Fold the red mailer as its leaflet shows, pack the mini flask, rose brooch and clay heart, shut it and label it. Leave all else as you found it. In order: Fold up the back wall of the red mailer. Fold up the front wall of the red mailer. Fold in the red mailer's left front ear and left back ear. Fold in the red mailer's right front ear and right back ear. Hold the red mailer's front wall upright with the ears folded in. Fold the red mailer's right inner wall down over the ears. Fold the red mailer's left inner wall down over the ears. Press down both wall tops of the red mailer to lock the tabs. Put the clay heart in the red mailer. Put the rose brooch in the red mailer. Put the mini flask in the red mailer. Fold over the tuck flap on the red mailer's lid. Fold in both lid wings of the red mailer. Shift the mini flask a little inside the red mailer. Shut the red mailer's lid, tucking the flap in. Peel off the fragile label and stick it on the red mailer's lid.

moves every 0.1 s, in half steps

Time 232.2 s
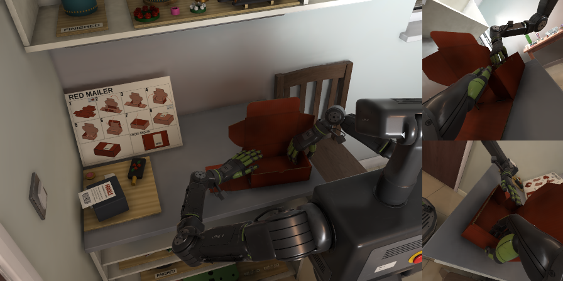C542 R578743490500600499401500484025t515529624i521569625m504569625r488568621l472568609e660713454 L527752478558577527441562449029t553395574i527356597m504346602r483355598l460377585e479717382

R503498499t500509498i500493499m500495499r500498500 Lt498501502
Rt501510498m500495499r500499500l500498500 Ll500502502
Rt501511497i500494499m500495499r500499500
Rt501512497i500493499m500495499r500499500l500498500 Ll500502503
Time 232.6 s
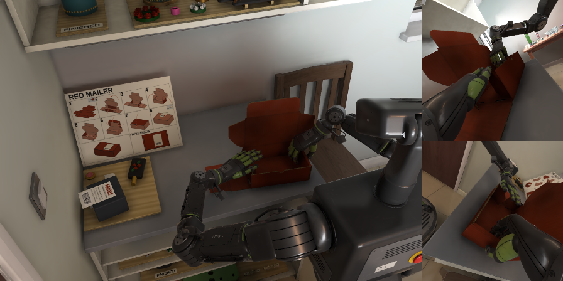C542 R579743491500600499401500484019t515531623i521566625m504566625r488567621l472566609e660713454 L527753478558577527441562449029t550396575i527356597m504346602r483355598l460378585e479717382

Rt501514496i500493498m500495499l500498500 Lt501500501
Rt501515496i500493498m500495499r500499500l500498500 Lt501500500l500502503
Rt501517495i499492498m500494499r500498500l500498500
Rt501518494i499491497m500494498 Lt499500499l499502502
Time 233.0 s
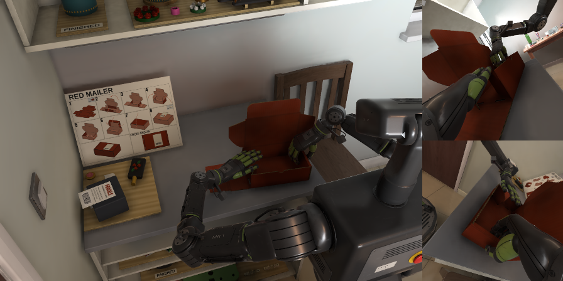C542 R579743490500600499401500484018t515532624i521565625m504565625r488565621l472564609e660713454 L527753478558577528441563449029t550395575i527356597m504346602r483355598l461377585e479717382

Rt501519494i499490498m500493498l500498500 Lt501500499
Rt502520493i500489497m500492497r500498500
Rt502521493i500489497 Lt501500500
Rt502523491i500488496m500492497r500497499l500499500
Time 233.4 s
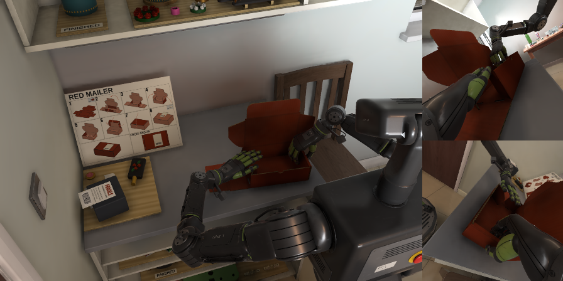C542 R579743491500600499401500484017t515532624i521564625m504564625r488564621l472562609e660713454 L527753478558577528441563449028t550395574i527356597m504346602r483355598l460377585e479717382

hold
Rt502525490i499487496 Ll499503503
Lt501500500
Rt502527489i499486495m500491497
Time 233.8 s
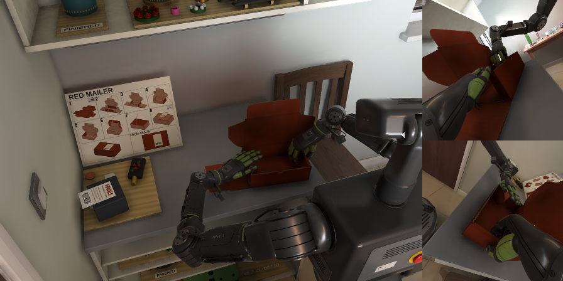C542 R579743490500600499401500484016t515533624i521564625m504564625r487563621l473562609e660713454 L527753478558577528441563449028t551395574i527356597m504346602r483355598l460378585e479717382

hold
Rt503528488i500485495 Ll500502502
Rt503529487m501491496r500497499 Lt500501501
Rt503530486i500484494m501490496l500499500
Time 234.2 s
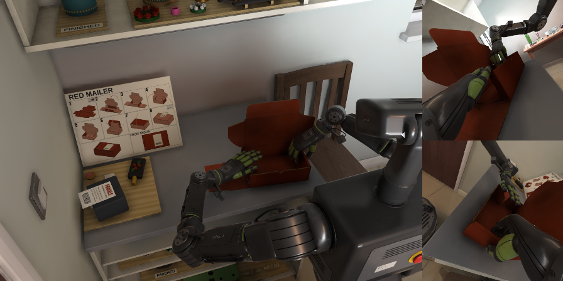C542 R579743491500600499401500484012t515535623i521562624m504562624r487562620l473562609e660713454 L527753478558577528441563449028t551395574i527356597m504346602r483355598l460378586e479717382

Rt503530486i499484494 Ll500502502
Ll500501502
Rt503526488i499486494m500492497l500499500
hold
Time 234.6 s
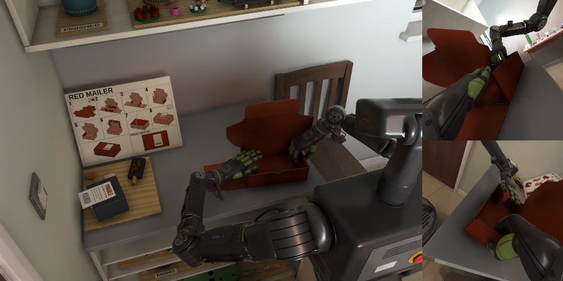C542 R579743490500600499401500484004t515540622i521559623m504559623r487561620l473561609e660713454 L527753478558577528441563449029t550395574i527356597m504346602r483355598l460376585e479717382

Ri499485495r500499500l500498500 Ll499502502
Ll499501501
Ri499484494m501491497 Ll499501501
L503494499l500502502
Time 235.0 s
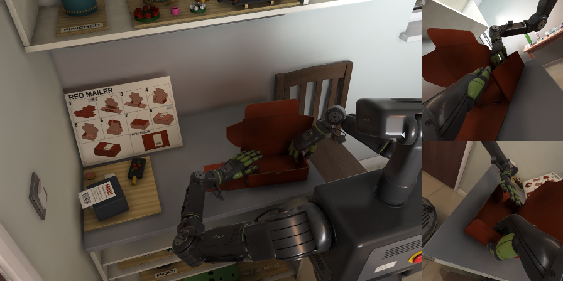C542 R579743490500600499401500484004t515540622i521559624m504559624r487560620l473559609e660713454 L527753478558577527441562449029t550395574i527356597m504346602r483355598l460376584e479717382

Rt503526488i499483494r500498500l500499500 L503478499
L493462497
L478450496501500503500t501500500l500500499
L459446494502498505500t503500500l500499499
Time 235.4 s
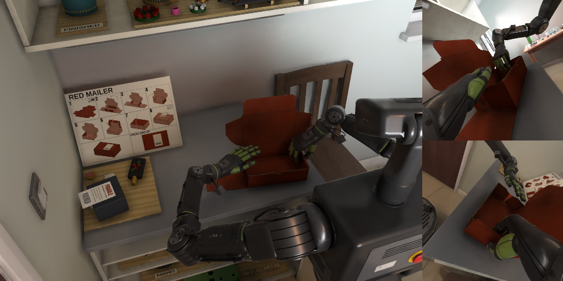C542 R578743490500600499401500484003t515540623i521558625m505559624r487559621l472559609e660713454 L523745478556578527440561449029t551395575i527356597m504346602r483355598l460379586e476714381

L442448491502498505500t503500500e472464489
Rt503527487i499483492m500491496r501497499l500498500 L430452490504498506500t503501499l500499499e473464487
L427452491504498506500e477466487
L429452492504498506500
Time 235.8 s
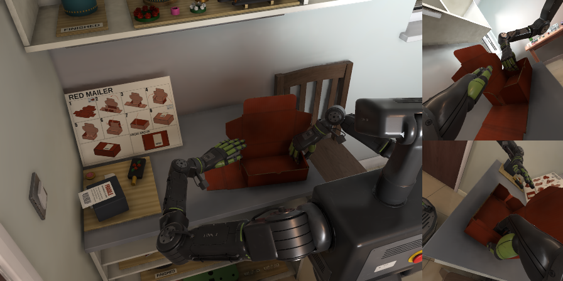C542 R578743490500600499401500484003t515540623i519558624m504558624r488558620l472558609e660713454 L507735476552580530438560449030t554396574i527356597m504346602r483355598l460377585e470706378

L429450492504496506500t501500500
L430452490503496508500
L428452489503498508500
L436456490504498506500
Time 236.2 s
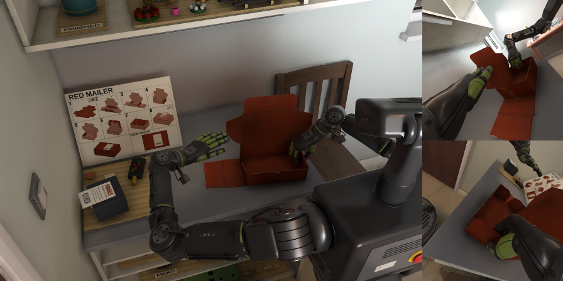C542 R578743490500600499401500484003t515540623i519558624m504558624r488558620l472557609e660712454 L491724474547581534436558450029t555396574i527356597m504346602r483355598l460377585e466700376

L446462493504498506500
L463474494
L486488498
L500496500
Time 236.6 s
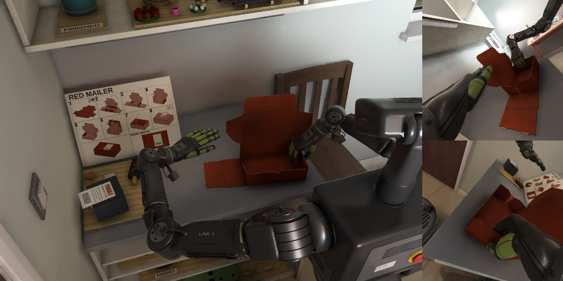C542 R578743490500600499401500484003t515540623i519558624m504558624r488558620l472557609e660712454 L484720474545582535435557450029t555396574i527356597m504346602r483355598l460377585e465697376

hold
hold
hold
Rt502526487i501482492m500492497
L503498497
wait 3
Lt504502501i499501501
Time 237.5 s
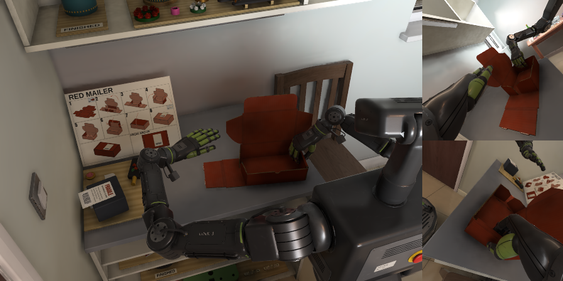C542 R578743490500600499401500484003t515540623i520558624m504558625r488558620l472557609e660712454 L484720474545582535435557450029t555396574i527356597m504346602r483355598l460377585e465697376

Lt524521509i498504504m500502501r500501500
Lt530554526i496508507m500511506r501504503l502499500
Lt510586538i495511508m500516506r503506503l505499500
Lt466603533i496509506m499516503r504510505l508498499
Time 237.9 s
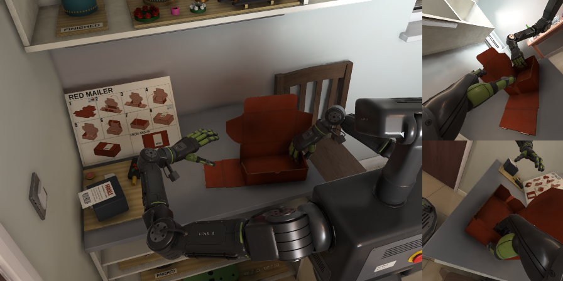C542 R578743490500600499401500484003t515540623i520558624m504558625r488558620l472557609e660712454 L484720474545582535435557450081t581460607i522366605m505360609r485361601l463376585e465697376

Lt434591510i498506503m499513500r504507503l507499499
Lt443557494
Lt467528488m500503500r501503501
Lt492511493
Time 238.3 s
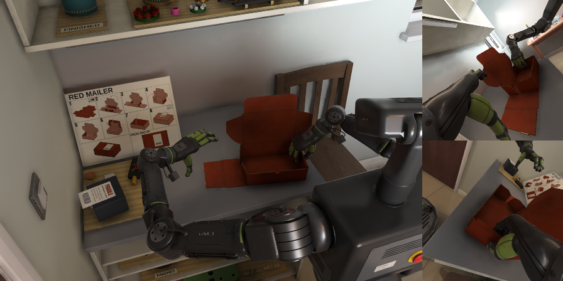C542 R578743490500600499401500484003t515540623i520558624m504558625r488558620l472557609e660712454 L484720474545582535435557450096t517534610i521370607m504370608r488368604l468376584e465697376

Lt497504496
L503496495500498500500t498497502i500506506m500506505r500508506l502504505
L493488472500492500500t497488509i500512510m500512510r500513510l503509510e486484463
Rt502525488i500483492r500498499 L480480447500488500500m500512510r500513510
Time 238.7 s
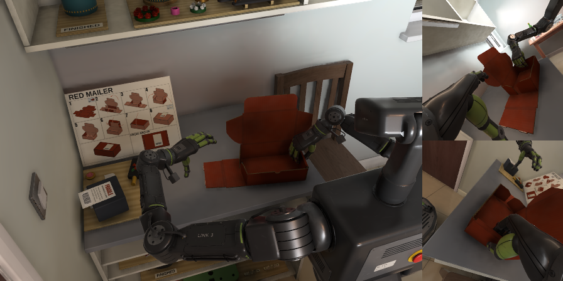C542 R578744491500600499401500484003t515540623i520558624m504558625r488558620l472557609e660712454 L483719470544582537437557447096t515529613i521378614m504377615r488378612l471381590e464696372

L472474428502484501500t500490507i500513509m500512509r500512509l502511510
L471480425503484499500t500494504i500512508m500513508r500512508l500511509
L476508447505494494500i500512507m500513506r500512506l500511508
R502498501501498503500 L482542472509506489500t500496502i500513506m500513504r500513503l500509506e511538496
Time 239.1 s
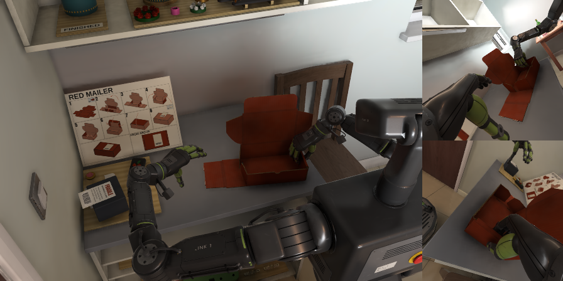C542 R578743490500600500401500484003t515540623i520558624m504558625r488558620l472557609e660712454 L476719457543579543443561445096t515521618i521392623m504393625r488393621l472394601e461689355

R505500503499494513500 L486562491511514485500t500496502i500513503m500512501r500513501l501511506e523572526
R510500502494488523500 L489566499511516485500t500492504i500510501m500513500r500513500l500508504e532580546
R514500502492484527500 L493560501512514488500t500492504i500512500m500512500r500513500e533570553
R514500502491482529500 L495554497509512489500t500489504i500511500m500512500r500513500
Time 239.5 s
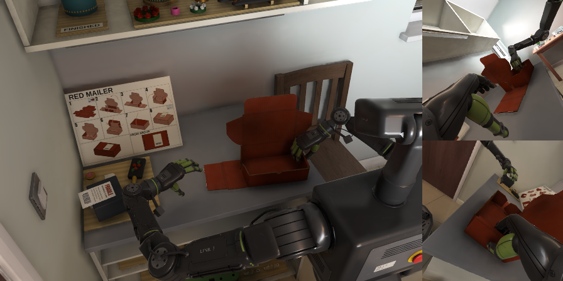C542 R580744491483598494405482475003t515540622i520559624m504558625r488558620l472557609e662715452 L474733457556570544445572457090t515513623i521408625m504408625r488409621l472403606e467705363

R513502501493482530500 L499532497505508494500t500488502i500512500m500512500r500513500l500506503
R511502501493484530500t501523489i500481492r500498499l500499499 Lt500490501i500512500m500512500r500512500l501517503
R513502501493484530500 L503498499t500488500i500511500m500512500r500511500l501520503
R513502501491484529500 Lt500488500i500506500m500505500r500505500l500514500
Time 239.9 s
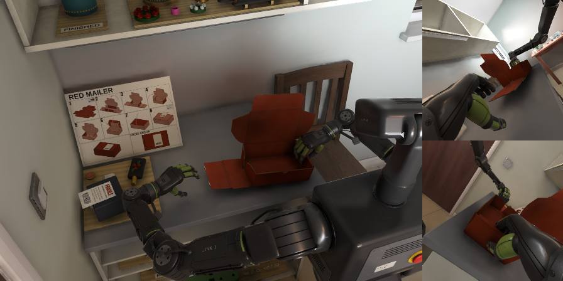C542 R581744491463592486415460465003t516541622i523560625m504558625r488558620l472558609e661718450 L474735457559568544445573459061t515498624i521422626m504423625r488424621l473421610e469708367

R510502502491484529500 Lt500488500i500505500m500505500r500503500l500503500
R508502502494486528500t499522490i497482492l500498500 Lt500488500i500504500l500501500
R506500501496492518500 Lt500488500
Lt500496500i500503500
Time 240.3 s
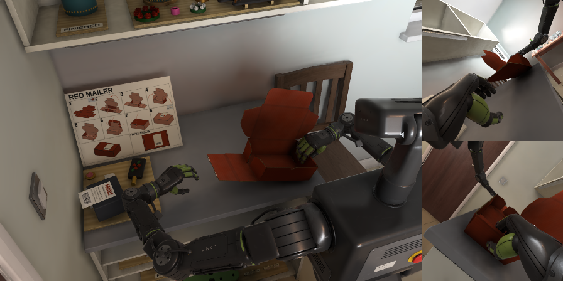C542 R582744491450584478426445461003t516541622i521560625m504558625r488558620l472557609e658719450 L474736457558568544445573459042t515484624i521427626m504426625r488425621l473424609e469708367

Ri499480491l501499500 Lt501487498i500508498m500504499
Lt500497500i500501500m500501500
Lt501487498i500504499m500503499
Lt500502501i500495501m500498501
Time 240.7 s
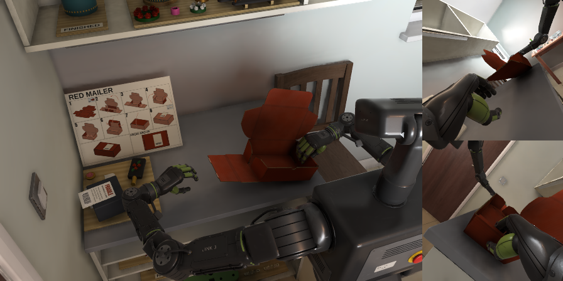C542 R582744491450584478426446461003t516541622i522560625m504558625r488558620l473557609e658719450 L474735457558568544445573459030t516475623i521431625m504429625r488425621l473424609e469708367

R504498500t499522490i498481492
hold
R504498500
hold
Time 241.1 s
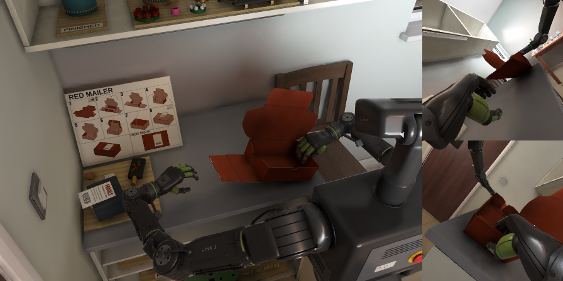C542 R582745492450584478426446461003t516540623i523559625m504558625r488558620l473558609e658719450 L474735457558568544445573459037t515479625i521427625m504427626r488425621l473424609e469708367

hold
hold
L516508490501496498500e507516479
L532518479503492497500e516530457
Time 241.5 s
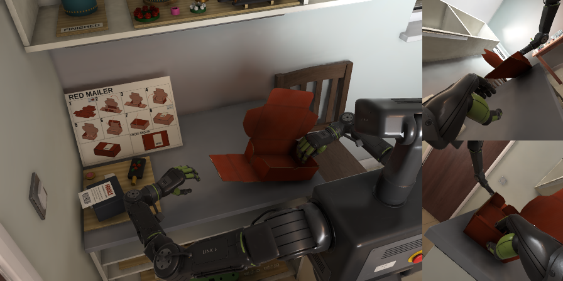C542 R582745492450584478426446461003t516540623i523559625m504558625r488558620l473558609e658719450 L476737455558568545447574458037t515479625i521427625m504427626r488426621l473424609e469709365

L538520476503490497500e520532447
L538518476503488497500e522530448
L539520478503490497500e522526453
R501498498501500498500 L539518483503492497500
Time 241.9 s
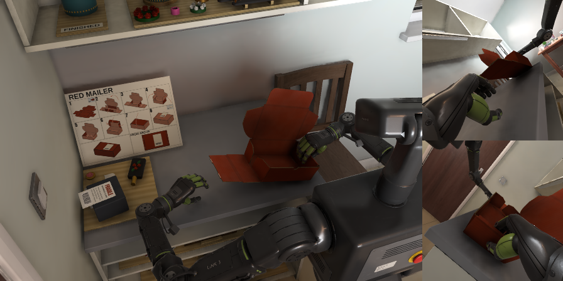C542 R582745491450584478426446461003t516540623i523559625m504558625r488558620l473558609e658719450 L484742451556565552452576456037t515479625i521427625m504427626r488426621l473424609e474716353

R499498497504502486500 L541512497
R495496497509504476500 L541506512501500498500
R493496497512504470500 L541502521500504500500
R493498497512506468500l501498499e511480514 L541500526500506500500
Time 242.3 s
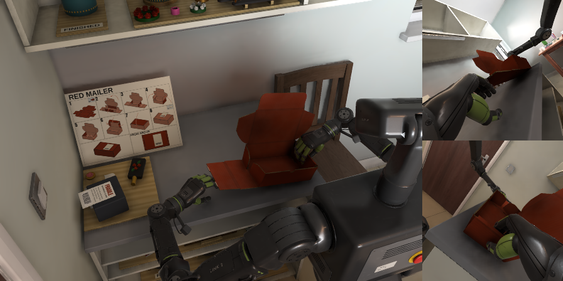C542 R581744491467593486416464460003t516540623i523559625m504558625r488558620l473557609e659717451 L492743454557564552452577457037t515479625i521427625m504427626r488426621l473424609e477719352

R494500495512506468500 L538498527500506500500
R494500495512504468500 L536500523500506500500
R492502494511504467500 L522498515
R490502493511506467500
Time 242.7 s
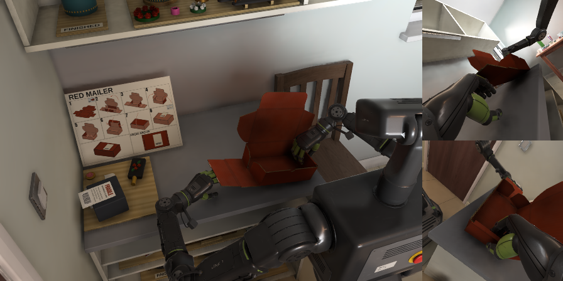C542 R580744491490599495408489461004t515538623i523557624m504557624r488557619l474556609e659712455 L498744458558564550451577458037t515479625i521427625m504427626r488426621l473424609e478722357

R490502493512506468500t500526488i497485493m501494497l499500500
R492504494511504467500 Lm500500499
R492504494511504467500
R494504495512504470500
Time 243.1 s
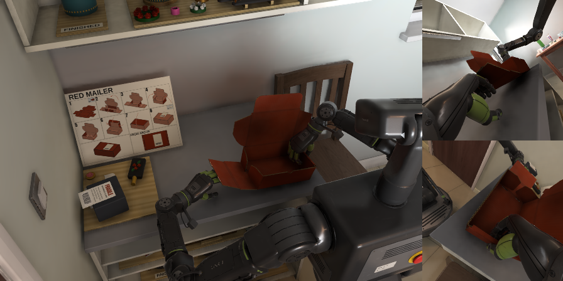C542 R579744490514599504407514465005t514537624i520556623m505557624r488557619l473556609e654708459 L498744458558564550451577458037t515479625i521427625m504428625r488426621l473424609e478722357

R497504497507502479500 Lm500499500
Rt502528487m500494498
Lm500498501
hold
hold
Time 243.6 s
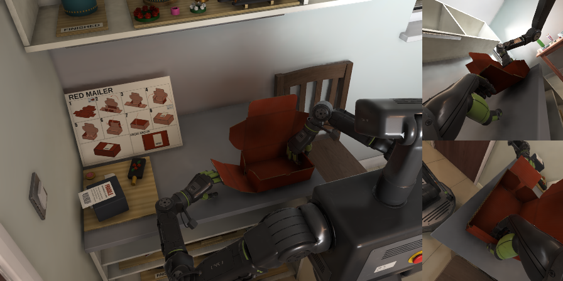C542 R578744490519598506408520466005t514537624i520556623m505558624r488557619l473556609e652706460 L498744458558564550451577458038t515479625i521427625m504427625r488426621l473424609e478722357

R503504499502500490500
R501504498507500481500 L503494499
R500504496507500479500 L510480502500504500500
R500504496507500481500t503528487 L520464505500506500500
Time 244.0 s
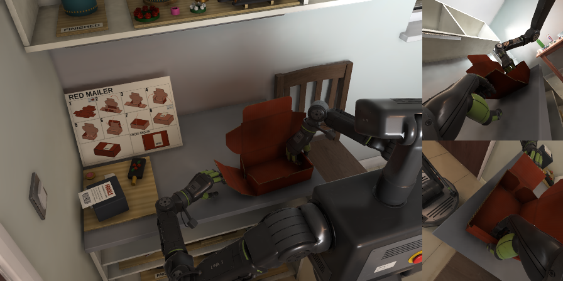C542 R578744491529595509411530467004t513537624i520556623m505557624r488557619l473556609e649704461 L499742458559564549451577459038t515479625i521427625m504427625r488426621l473424609e478721357

R502504496504500486500 L527458508499506502500e487484505
L531460510499506502500
L534462511498506504500
L537466515497508505500
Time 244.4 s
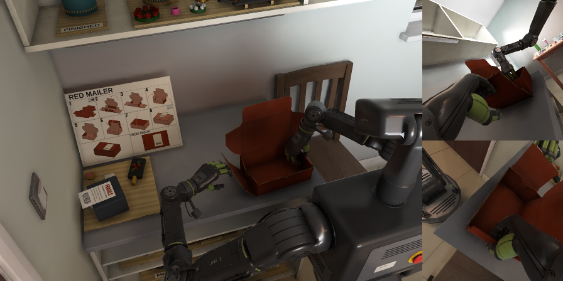C542 R578744490533594511412534467005t514537624i520556623m505558624r488557619l473556609e648704462 L505734460560566545448575460038t515479625i521427625m504427625r488426621l473424609e475718359

L539470516497510507500
L541474517495510506500
L541478517494510508500
Rt504528487m500494498 L538482518493510510500
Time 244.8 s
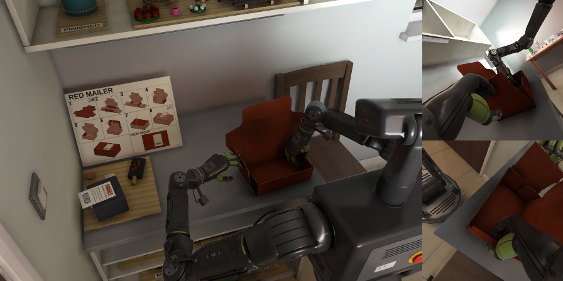C542 R578744490532594511412534467005t514537624i520556623m505558624r488557619l473556609e648704462 L513729463560570539442572462038t515479625i521427625m504427625r488426621l473424609e474716365

L526488510497506507500
hold
hold
hold
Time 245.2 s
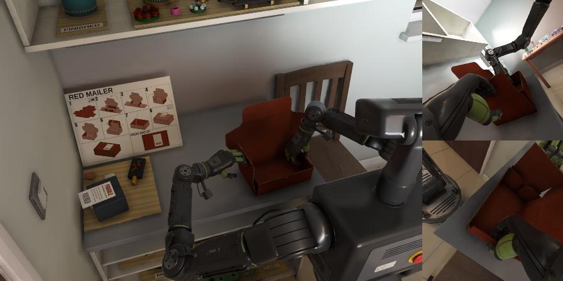C542 R578744490532594511412534467005t514537624i520556623m505558624r488557619l473556609e648704462 L517728465558573535437568462038t515479625i521427625m504426625r488426621l473424609e474715368

L522496510494506508500
Rt505529487r499499499 L543496522489514519500e495478555
L549502527489520524500
L544510525490522522500
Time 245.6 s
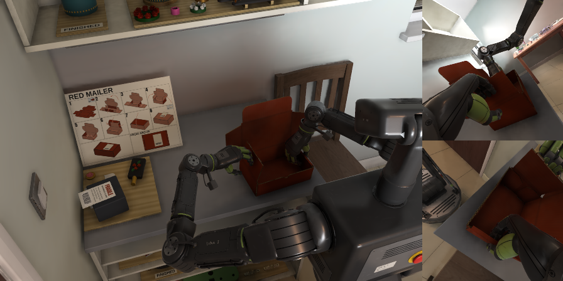C542 R578744490533594511412534467005t514537624i520556623m505558624r487557619l473556609e648704462 L522728468554580527429560464038t515479625i521428625m504426626r488426621l473424609e473712377

Rm500494499r501500500 L537522519490516522500m500501500
L527532513491508524500
L519530507489504528500i500497501
L512522503488500532500
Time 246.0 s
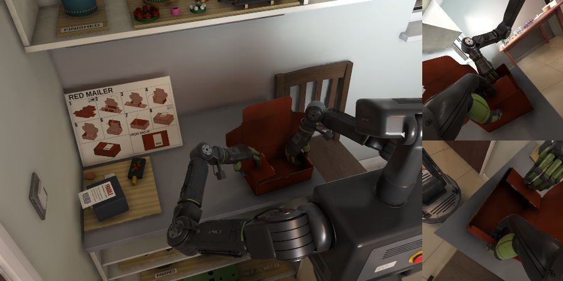C542 R579744490533594511412534467005t514537624i520556623m504558625r488557619l473556609e648704462 L529734471539591515415541468038t515479625i521427626m504427625r488426621l473424609e475710387

L511518501487500534500
L511518501486500535500i500501500
L513518501486500535500
L514520504487500534500
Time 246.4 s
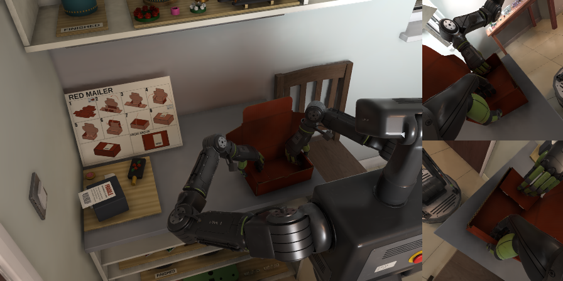C542 R579744490533594511412534467005t514537624i520556623m504558625r488557619l473556609e648704462 L530738472514599505407515466038t515479625i521426626m504426625r488426621l473424609e476705394

L512524503490498526500i500501499
L506526501494498517500
L503518497
Rt505529486m500493497r499500500
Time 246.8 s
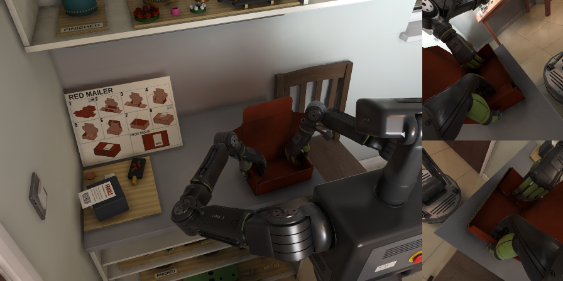C542 R579744491532594511412534467005t514537624i520556623m504558625r488557619l473556609e648704462 L531743472500600500407500464038t515480625i521427625m504426625r488426621l473424609e478704398

L501500498
hold
Ri500487495 Lt500494500i500499500r500505500l500504500
L499498497
L495498496t500499499r500505500l500505500
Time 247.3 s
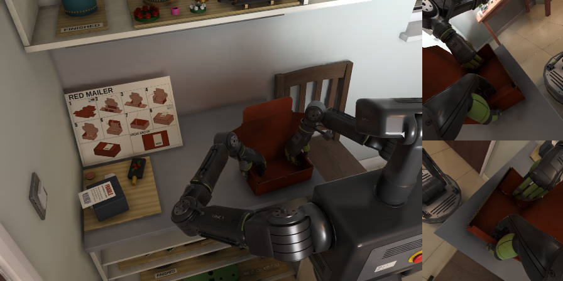C542 R579744490533594510412534467005t514537623i520557623m504558625r487557619l473556609e648704462 L531743472500600500407500464037t515478625i521426625m504426626r488429621l472427609e478704398

L495500496t500493498i500505500m500504499r500501500
L495500497t500493498i500506499
L495498497t500494499m500505499r500501500l500502500
L495496497i500505499
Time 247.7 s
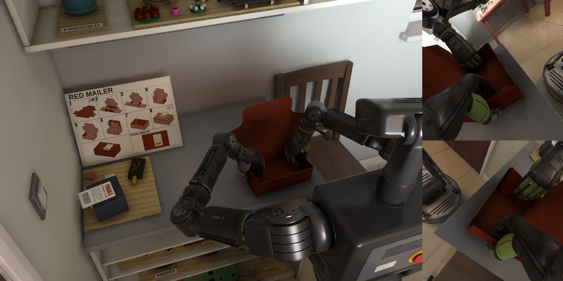C542 R578744490533594510412534467005t514537623i520557623m504558625r487558619l473556609e647704462 L530743472500600500407500465031t515474624i521428625m504428625r488429622l472429609e477704397

L495496496t500495499m500504499
L495498496t500494499i500505500m500504499r500501500l500501500
L495498496m500504499r500502500
L495498497t501494499i500506499m500505499l500501500
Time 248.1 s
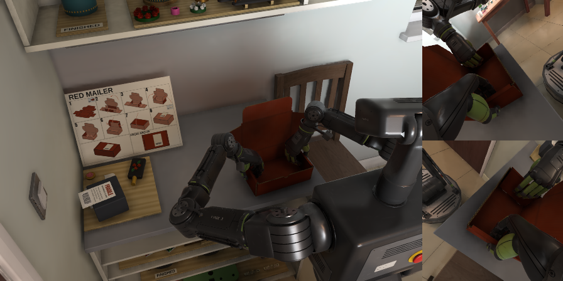C542 R578744490533594510412534467005t514537623i520557623m504558625r487558619l473556609e647704462 L529743471500600500407500465025t515470623i521430625m504430625r488431622l472431609e477704397

Lt501494499i500508498m500505499l500502500
L499496497t501493499i499508498m500505499r500502499
L499496497t501493499i499508499m500505499l500502500
Lt501491498i499507499m501505499l500502500
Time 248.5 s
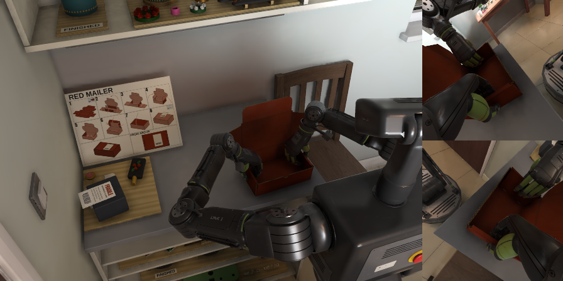C542 R578744490533594510412534467005t514537623i520557623m504558625r487558619l473556609e647704462 L528743471500600500407500464017t515467623i521435624m504434624r488433621l472433609e477704396

Lt501490497i500508498m501505499l500503500
Lt501488497i500509498m500506499l500503500
Lt501487496i500510497
Lt501486495i500511497m500506498r500501500l500502500
